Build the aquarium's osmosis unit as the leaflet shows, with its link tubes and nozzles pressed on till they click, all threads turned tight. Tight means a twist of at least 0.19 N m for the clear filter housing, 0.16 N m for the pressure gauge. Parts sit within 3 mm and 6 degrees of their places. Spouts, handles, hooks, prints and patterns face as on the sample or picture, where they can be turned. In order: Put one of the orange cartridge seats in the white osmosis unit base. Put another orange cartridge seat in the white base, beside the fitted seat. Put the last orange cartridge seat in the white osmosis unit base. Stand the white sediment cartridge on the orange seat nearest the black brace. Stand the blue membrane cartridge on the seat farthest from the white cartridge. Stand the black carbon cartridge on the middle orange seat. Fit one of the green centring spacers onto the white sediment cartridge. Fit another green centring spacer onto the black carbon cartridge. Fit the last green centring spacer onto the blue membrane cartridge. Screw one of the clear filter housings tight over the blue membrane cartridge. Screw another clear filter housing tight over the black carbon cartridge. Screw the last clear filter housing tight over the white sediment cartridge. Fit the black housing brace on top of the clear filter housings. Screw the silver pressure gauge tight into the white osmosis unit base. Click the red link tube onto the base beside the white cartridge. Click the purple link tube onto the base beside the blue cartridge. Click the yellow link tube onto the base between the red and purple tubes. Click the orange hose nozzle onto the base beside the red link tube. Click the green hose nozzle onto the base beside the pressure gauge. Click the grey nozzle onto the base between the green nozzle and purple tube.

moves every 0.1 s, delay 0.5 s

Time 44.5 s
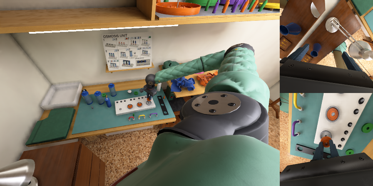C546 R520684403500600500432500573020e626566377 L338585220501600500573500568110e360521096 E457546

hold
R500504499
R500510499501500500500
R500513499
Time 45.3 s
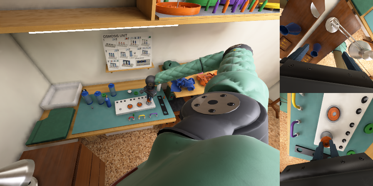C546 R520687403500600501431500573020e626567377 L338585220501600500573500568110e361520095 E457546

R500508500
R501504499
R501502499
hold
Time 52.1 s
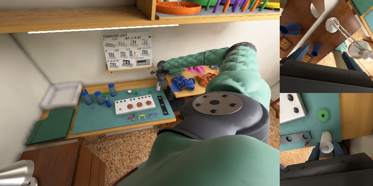C547 R546681448501600500479500598039e628563374 L338584219501600500573500568110e361520095 E457546

R474484454500508500500
R475484455500507500500
R476485457500506501500
R480488464500505501500
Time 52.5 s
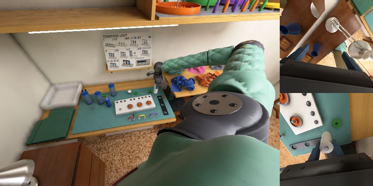C546 R536674430501600501489500599039e632560372 L338584220501600500573500568110e360520095 E457546

R485493471499503500500
R491500484
R496505492
R499506497
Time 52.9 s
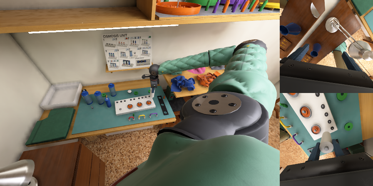C546 R524667409500600501501499600039e633559372 L338585220501600500573500568110e361520095 E457546

R501503499
hold
R501499499
hold
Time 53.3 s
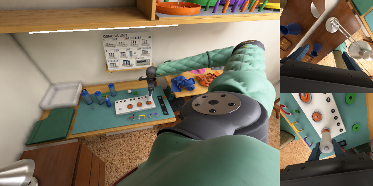C546 R520667403501600500503500600039e631561373 L338585220501600500573500568110e361521095 E457546

hold
hold
hold
R501498500
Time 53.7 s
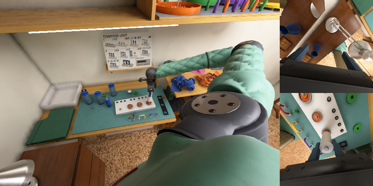C546 R520669403501600500503500600039e631561373 L338585220501600500573500568110e361520095 E457546

R502499500
hold
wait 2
R500498499
hold
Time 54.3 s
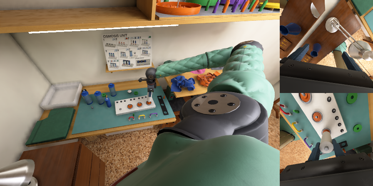C546 R520669403501600500503500600039e631561373 L338585220501600500573500568110e361520095 E457546

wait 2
R500504499
R499510498
R499513499
R500512499500502500500
R500510499500508500500
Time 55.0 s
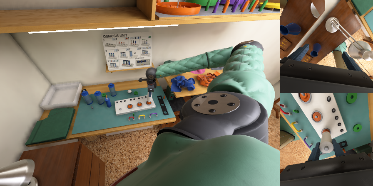C546 R521669403501600500503500600039e631561373 L338585220501600500573500568110e361520095 E457546

R500507499500515500500
R501504499500518500500
R501502499500517500500
R501500499500511500500
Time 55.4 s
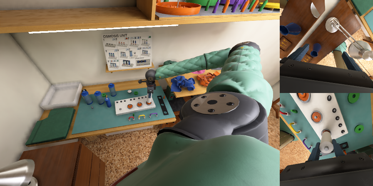C546 R520674403501600500504500600039e629563374 L338585220501600500573500568110e361520095 E457546

hold
hold
hold
R500501499500508500500e495499505
